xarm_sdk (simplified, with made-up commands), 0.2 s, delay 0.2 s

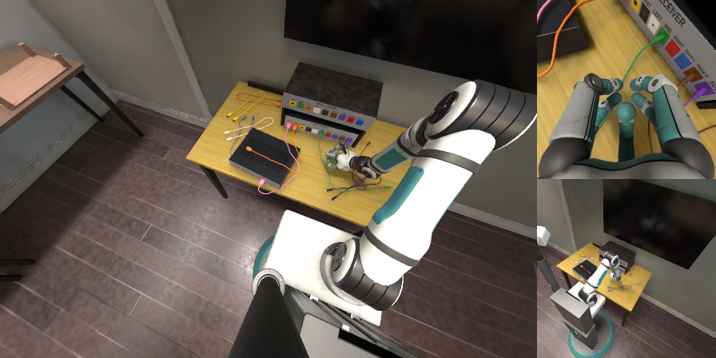R 579 93 846, 46 57 -68, 27 -82 -51, 23, tips 0 -22 147, 21 -7 146, 10 13 146, 12 -17 93, -15 -5 146. Base. Camera -1 209 1637, 39 16 -91, 37 -93 0
arm.set_servo_cartesian([579.3, 92.6, 846.0, -143.3, -32.0, -3.4])
arm.set_gripper_position(126)
arm.move_thumb(0.0, -22.3, 146.9)
arm.move_index(21.0, -6.6, 146.5)
arm.move_middle(9.5, 12.8, 146.4)
arm.move_ring(12.2, -17.0, 93.1)
arm.move_little(-15.3, -5.0, 146.3)
base.move(0.0, 0.0, 0.0)

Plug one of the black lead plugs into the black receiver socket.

arm.set_servo_cartesian([532.1, 48.5, 844.1, -142.9, -31.2, 23.3])
arm.set_gripper_position(125)
arm.move_thumb(0.0, -22.2, 146.8)
arm.move_index(21.1, -6.6, 146.4)
arm.move_middle(9.4, 12.8, 146.4)
arm.move_ring(12.0, -16.7, 93.6)
arm.move_little(-15.9, -4.9, 146.4)
